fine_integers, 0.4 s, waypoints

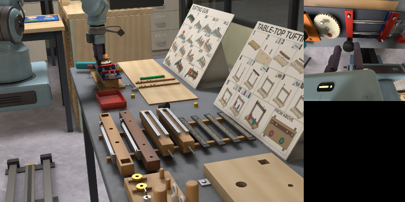R 388 197 860, 1 -1 -100, 25 -97 1, 33. Base. Camera 177 -1373 1218, 24 91 -33, 96 -27 -4
38807,19651,86023,31093,3941,102,3340,0,0,0

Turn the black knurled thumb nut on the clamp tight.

39657,20026,86102,28187,13731,137,3192,2,20,1
